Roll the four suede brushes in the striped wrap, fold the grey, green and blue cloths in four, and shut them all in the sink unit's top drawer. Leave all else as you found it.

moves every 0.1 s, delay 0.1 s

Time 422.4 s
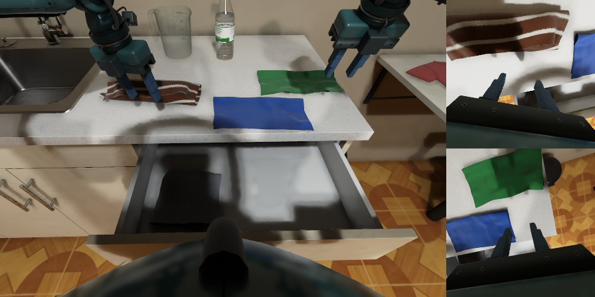C548 R568564366500597526600500500039e614525294 L455577361514599509593489466060e403512297 E500548

hold
hold
R500500501500497499500
R500501502500493498503
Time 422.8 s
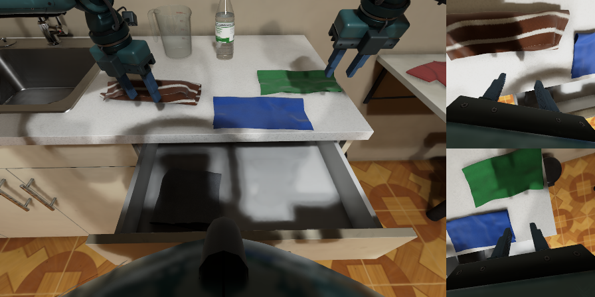C548 R568564366500597526600500501039e614525294 L455577361514599509593489466060e403512297 E500548

R499501503500490497500
R499501504500488497500
R499502504500487497500
R499502504500486496500
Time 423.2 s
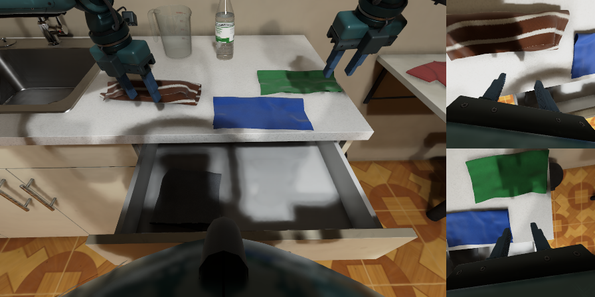C548 R567565367500597526598495517042e613526295 L455577361514599509593489466060e403512297 E500548

R499502504500485496500
R499502505500484496500
R499501505500484496500
R499501505500483495500
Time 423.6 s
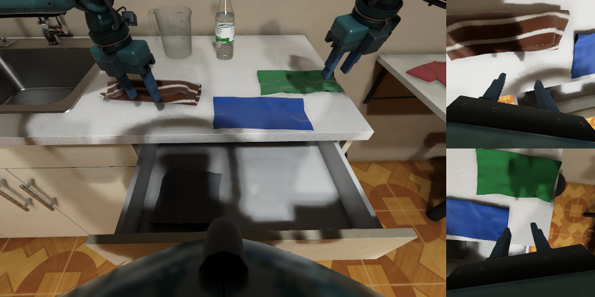C548 R567566369500597525590489543042e611526296 L455577361514599509593489466060e403512297 E500548

R499502506501483495500
R500502506501483495500
R500502506500483495500
R499502506500484496500
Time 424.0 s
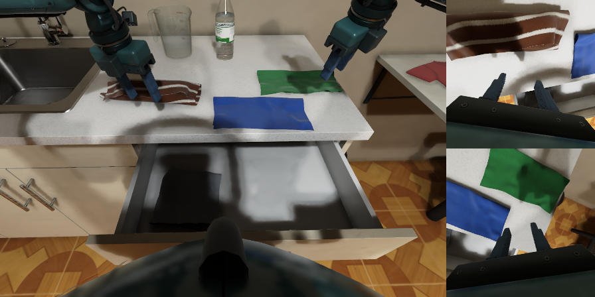C548 R566566372500597526576483562042e610526297 L455577361514599509593489466060e403512297 E500548

R499502506500484496500
R499502506501484495500
R499502507501484495500
R499502508500484496500
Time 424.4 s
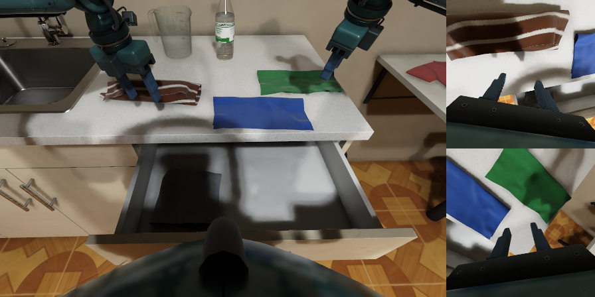C548 R566567375500596526554478581042e608527299 L455577361514599509593489466060e403512297 E500548

R499501508500483496500
R499501508501483495500
R499502508501483495500
R499502509501482495500
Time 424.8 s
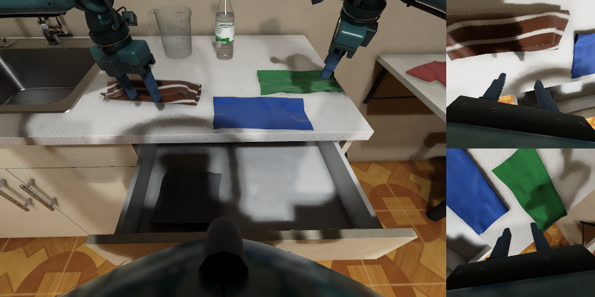C548 R565568378500596527529474592042e606527301 L455577361514599509593490466060e403512297 E500548

R499502509501482495500
R499502508500483495500
R499502508500484495500
R499503508501483495500
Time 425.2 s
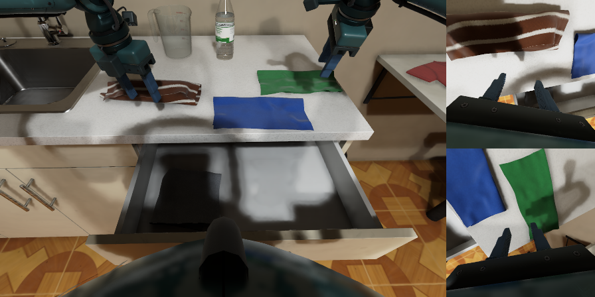C548 R565569382500596527502473596042e603528303 L455577361514599509593490466060e403512297 E500548

R500503508501483495500
R500502508501483495500
R499502508501482494500
R499503508500483494500
